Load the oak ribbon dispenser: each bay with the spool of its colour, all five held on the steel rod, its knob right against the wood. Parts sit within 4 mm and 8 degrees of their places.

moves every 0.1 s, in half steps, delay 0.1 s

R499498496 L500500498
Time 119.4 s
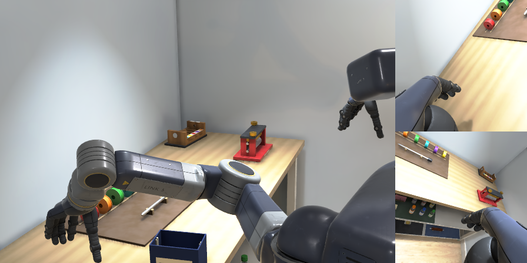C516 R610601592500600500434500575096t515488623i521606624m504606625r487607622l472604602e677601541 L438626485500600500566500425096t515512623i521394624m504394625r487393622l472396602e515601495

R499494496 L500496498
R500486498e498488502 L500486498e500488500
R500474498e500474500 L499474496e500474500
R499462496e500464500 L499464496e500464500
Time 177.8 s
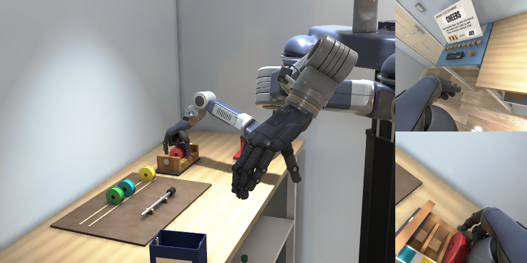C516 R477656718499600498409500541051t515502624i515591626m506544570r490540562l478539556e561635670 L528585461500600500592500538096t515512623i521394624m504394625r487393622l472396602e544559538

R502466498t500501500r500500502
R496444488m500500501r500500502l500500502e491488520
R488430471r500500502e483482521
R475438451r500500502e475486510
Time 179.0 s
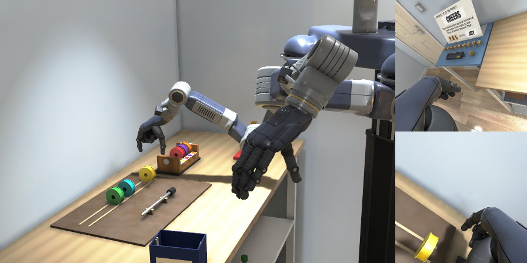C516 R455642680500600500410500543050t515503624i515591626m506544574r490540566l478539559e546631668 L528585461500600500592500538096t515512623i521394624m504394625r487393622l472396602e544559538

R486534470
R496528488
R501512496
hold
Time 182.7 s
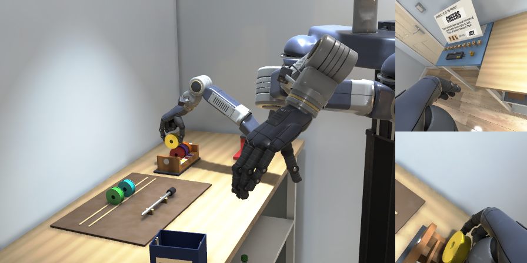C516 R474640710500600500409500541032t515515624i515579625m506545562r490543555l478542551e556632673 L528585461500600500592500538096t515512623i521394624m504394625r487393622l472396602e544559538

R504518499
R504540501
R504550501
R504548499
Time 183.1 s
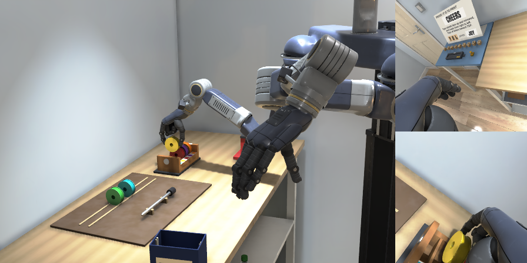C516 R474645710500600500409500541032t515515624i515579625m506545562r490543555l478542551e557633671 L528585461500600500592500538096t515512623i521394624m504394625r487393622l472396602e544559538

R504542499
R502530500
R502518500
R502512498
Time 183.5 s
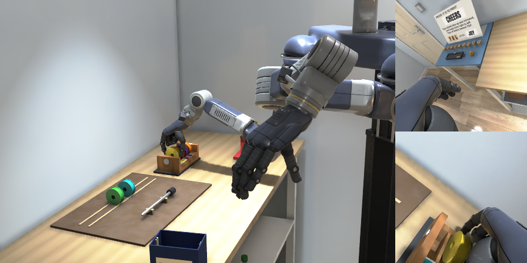C516 R474654710500600500409500541032t515515624i515579625m506545562r490543555l478542551e560636668 L528585461500600500592500538096t515512623i521394624m504394625r487393622l472396602e544559538

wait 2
Rt500514498i501486498
Rt500505500i500495500
Rt500499500i500501500
Rt500498500i500502500
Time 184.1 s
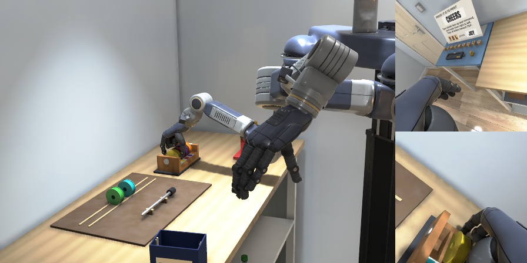C516 R474656710500600500409500541034t515513624i515579626m506545562r490543555l478542551e560637667 L528585461500600500592500538096t515512623i521394624m504394625r487393622l472396602e544559538

Rt500497500i500503500
Rt500496500i500504500
Rt500490500i500510500m500499505r500498504l500498504
Rt500492500m500499506l500499503
R504498499m500500506r500498507l501498506
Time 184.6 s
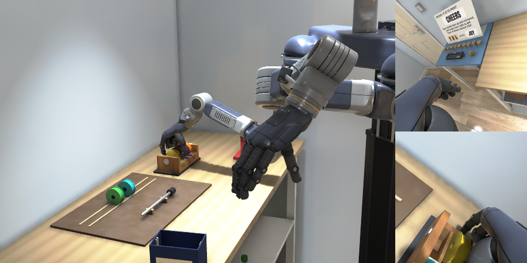C516 R474656710500600500409500541042t515508624i515585626m506545563r490543556l478541551e560637667 L528585461500600500592500538096t515512623i521394624m504394625r487393622l472396602e544559538

Rm500500506r500500504l501500503
R502494500m500500505r500500503l500500503e503498508
R502476498m500499504r500500502l500500502
R501454494r500500502
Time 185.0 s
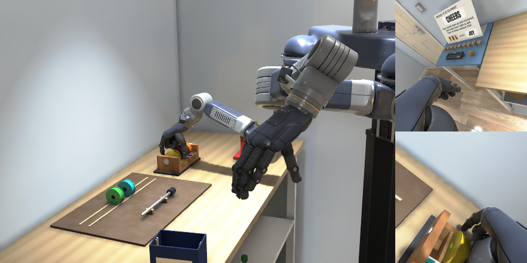C516 R474656710500600500409500541050t515502624i515591625m506544572r490541563l478540557e561636668 L528585461500600500592500538096t515512623i521394624m504394625r487393622l472396602e544559538

R491436477m500500501r500500502
R478430459m500500501r500500502l501500501
R464452434
R455476416r500499501
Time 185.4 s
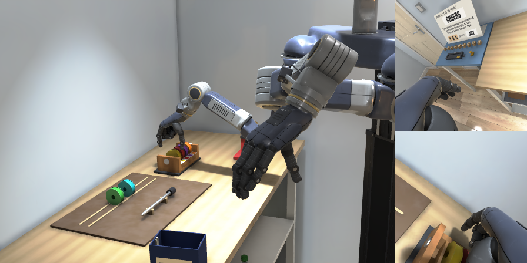C516 R471643705500600500409500541050t515502624i515591625m506543574r490541565l478540558e556633671 L528585461500600500592500538096t515512623i521394624m504394625r487393622l472396602e544559538

R450490408l500499501
R450496406e468492486
R450500406e466490487
R450498408500502500500e459488484
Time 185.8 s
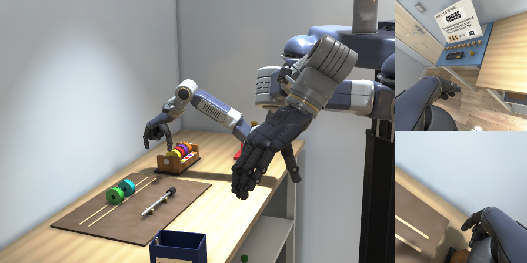C516 R460641685500600500409500541050t515502624i515591625m506543574r490540566l479539560e549632668 L528585461500600500592500538096t515512623i521394624m504394625r487393622l472396602e544559538

R450498406e455486480
R450498404e454484478
R450498406
R450500408
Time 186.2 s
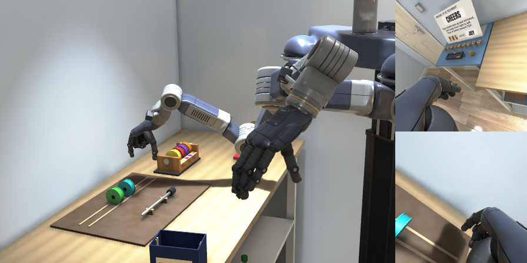C516 R449641665501600501409500542050t515502624i515591625m506543574r490540566l478539560e540629664 L528585461500600500592500538096t515512623i521394624m504394625r487393622l472396602e544559538

R455508416
R463518429
R477528455498502502500
R491532481
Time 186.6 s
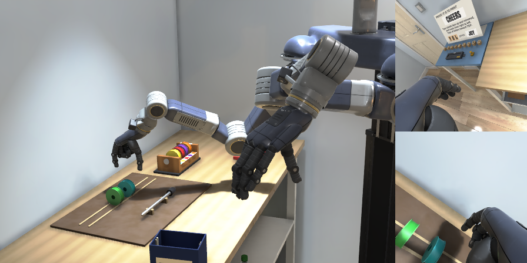C516 R439643646501600501409500542050t515502624i515591625m506543574r490540566l478539560e530625657 L528585461500600500592500538096t515512623i521394624m504394625r487393622l472396602e544559538

R499522494
hold
hold
hold
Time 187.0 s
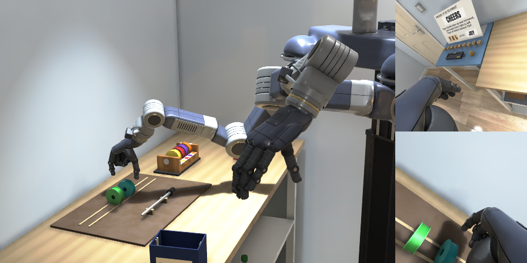C516 R437648643500600500410500543050t515502624i515591625m506543574r490540566l478539560e531626655 L528585461500600500592500538096t515512623i521394624m504394625r487393622l472396602e544559538

R504516501500498500500t500505500i500496500
R507536503
R507542503i500496500
R504536501t500504500i500496500
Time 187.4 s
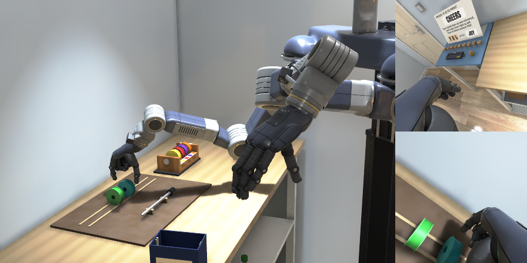C516 R438653643500600500409500542044t515506624i515587625m506543574r490540566l478539560e533627655 L528585461500600500592500538096t515512623i521394624m504394625r487393622l472396602e544559538

R504528501t500504500i500495500
R504518499t500504500
Rt500504500i500495500
R502500500t500504500i500495500
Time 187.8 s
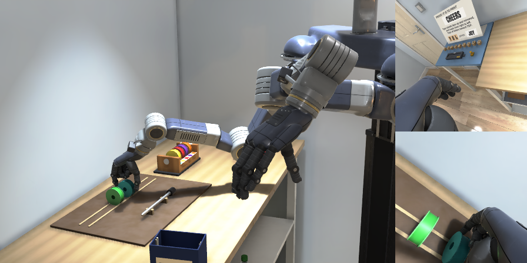C516 R438659644500600500409500542037t515511624i515583625m506543574r490540566l478539560e535629654 L528585461500600500592500538096t515512623i521394624m504394625r487393622l472396602e544559538

Ri500495500e497494507
Rt500499500i500499500
Rt501506500i501494500m500500499r500500499l501500499
Rt501513499i501488499m500500497r500500497l501500497
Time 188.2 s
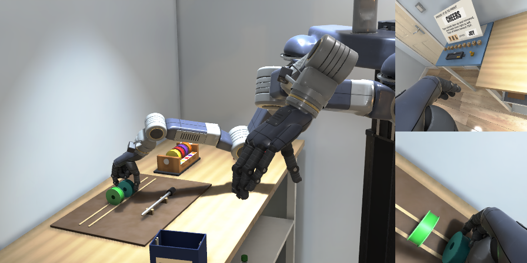C516 R438659644500600500409500542035t515511624i515580626m506543574r490540566l478539560e535629655 L528585461500600500592500538096t515512623i521394624m504394625r487393622l472396602e544559538

Rt501518497i502483497
R502496500t501517498m500500497r500500497l501500497
R502480500t501519497i502481496m500500497r500500497l501501497
R502460500i501482497m500500497
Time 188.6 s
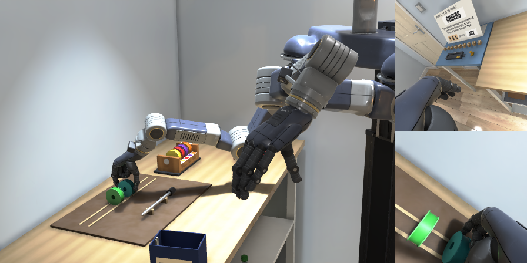C516 R438658644500600500409500542032t515513624i516578625m506543571r490540563l479539556e535629655 L528585461500600500592500538096t515512623i521394624m504394625r487393622l472396602e544559538

R504438501m500500497r500500497l500500498
R507422507m500500497r500501497l500500498
R518422528
R534434554m500500497r500501498l500501498
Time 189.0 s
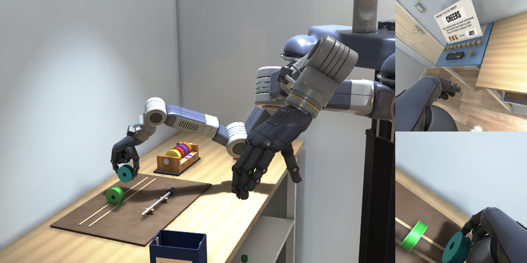C516 R439644645500600500409500542032t515514624i515578625m506543567r490540559l479539553e532626656 L528585461500600500592500538096t515512623i521394624m504394625r487393622l472396602e544559538

R545460574
R551486584500498500500m500501497r500501498e537514535
R551498588
R551500590t500519497r500501499l500501499
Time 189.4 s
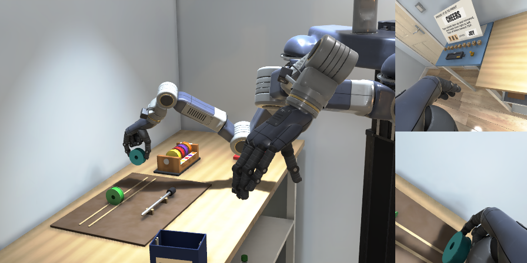C516 R448637662499600500409499542032t515514624i515578625m506544564r490541557l479540552e537627663 L528585461500600500592500538096t515512623i521394624m504394625r487393622l472396602e544559538

R553500589
R553498589m500501499r499501499
R553498589
R553500587
